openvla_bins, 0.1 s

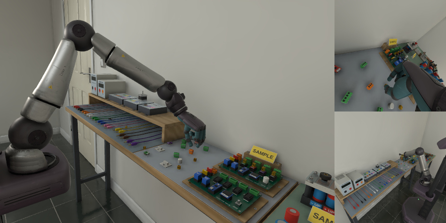R 108 129 795, -1 97 24, 93 10 -36, 4, tips 16 32 123, 16 59 124, 6 43 73, -10 40 65, -22 39 59. Base. Camera 375, 6 -97 -24

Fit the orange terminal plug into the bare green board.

126 128 134 126 140 132 27 128 127 129 127 131 128 127 128 128 128 128 128 128 128 128 128 128 128
